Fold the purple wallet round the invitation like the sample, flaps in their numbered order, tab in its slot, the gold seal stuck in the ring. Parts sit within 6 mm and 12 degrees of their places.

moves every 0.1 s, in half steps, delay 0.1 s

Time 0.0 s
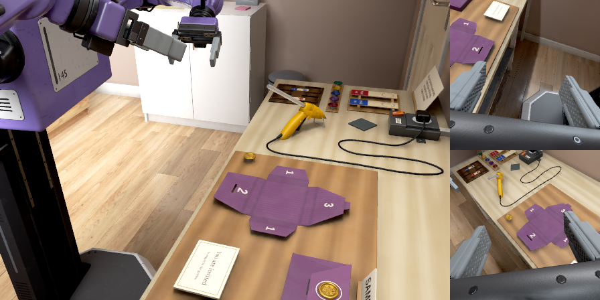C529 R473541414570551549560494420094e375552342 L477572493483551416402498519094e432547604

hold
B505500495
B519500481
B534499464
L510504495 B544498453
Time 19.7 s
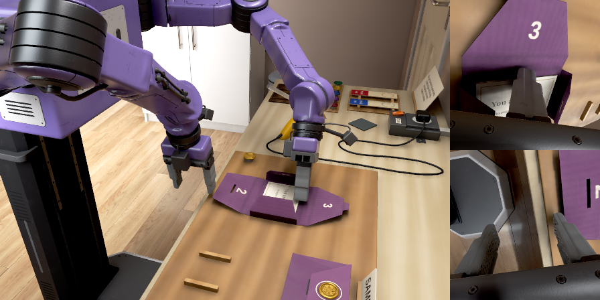C529 R479627437508598516594498467070e451525363 L536627424488588454470453417000e514548522

R512504496
R515488495499500495500
R518470494496500488500
R531454488495500474500
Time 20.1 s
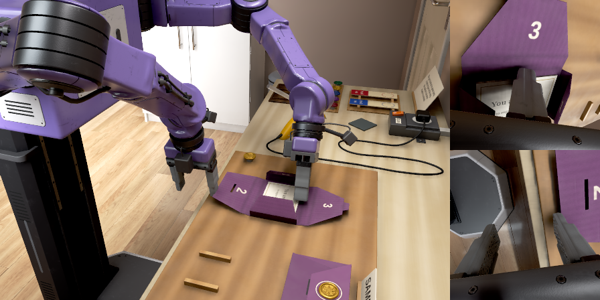C529 R481626436510598515594496467069e451524363 L536627424488588454470453417000e514548522

R544444482496498465500
R562444475500498458500
R575450468502498459500
R587464464507496465500
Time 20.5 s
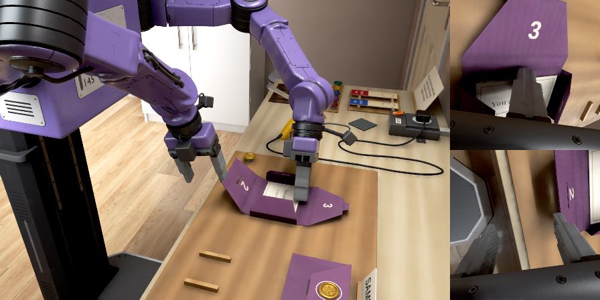C529 R488617433528595514592477468070e447519361 L536627424488588454470453417000e514548521

R592480460510494471500
R592500460514492476500
R583518464516492482500
R568534469513494489500
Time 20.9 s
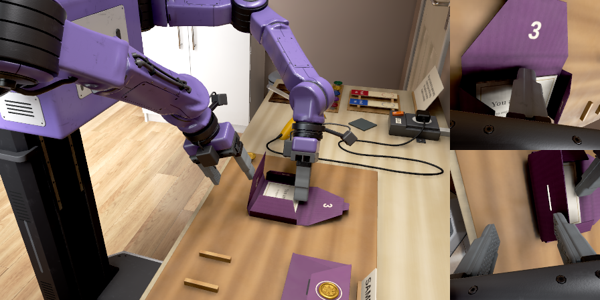C529 R504615426544587522588463470070e442522354 L536627424488588454470453417000e514548522

R553540474510496495500
R538538479
R529532480
R513526487
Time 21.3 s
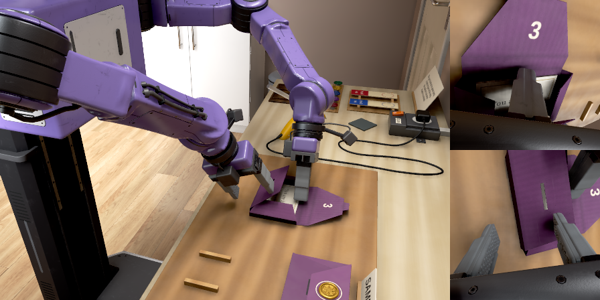C529 R512621422545585527588463470070e443528353 L536627424488588454470453417000e514548522

R500520493
R496514500
hold
R500504500
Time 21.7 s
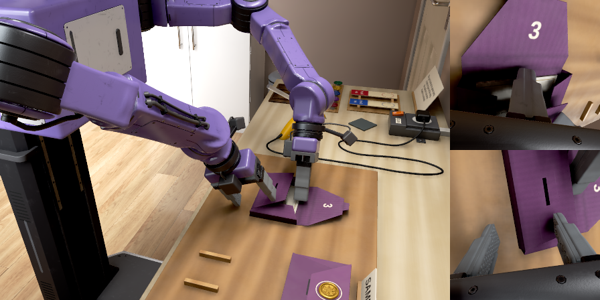C529 R512623422546585527588462469070e443529353 L536627424488588454470453417000e514548522

R500502500500500500460
R500502500500500500460
R500502500500500500460
R501502498502500501486
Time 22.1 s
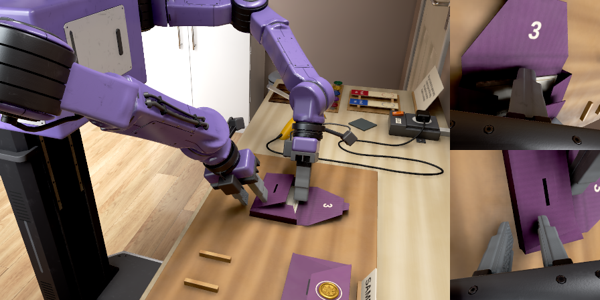C529 R512623422546585527587462470025e443529353 L536627424488588454470453417000e514548522

hold
hold
R503504499
R503512499 L499502502
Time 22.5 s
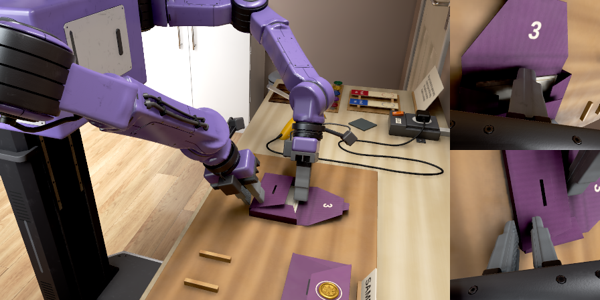C529 R512623422546584527587462469020e443530353 L536627424488588454470453417000e514548522

R500520500 L503490499
R500518500 L524474491503500495500
R499512502499500502500 L550458479503500490500
L574458470507500481500
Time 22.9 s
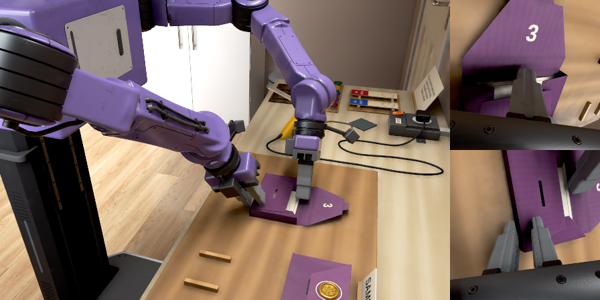C529 R512625422546584527587462469021e443531353 L539624423490589455469454417000e514546520

L589468465511498474500
L597480463512496468500
L598490461512496468500
L588500467509496473500
